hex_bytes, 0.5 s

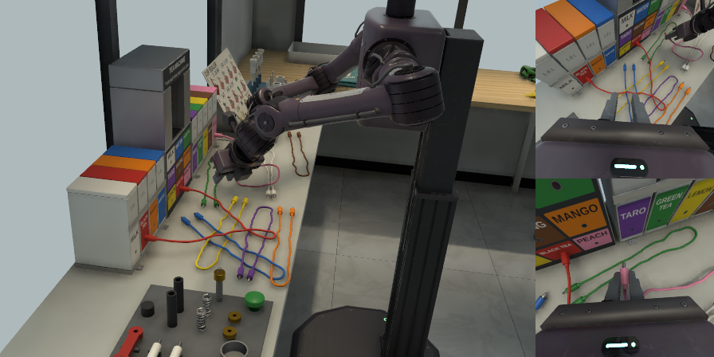R -105 769 1671, -53 81 24, 40 -1 92, 14. L -77 605 1246, -36 74 56, 84 1 54, 24. Base. Camera 1620, 2 44 90, 100 -5 0

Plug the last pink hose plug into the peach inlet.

87F619A5D9C98065A6FFC8017FE803800800800C75800800800
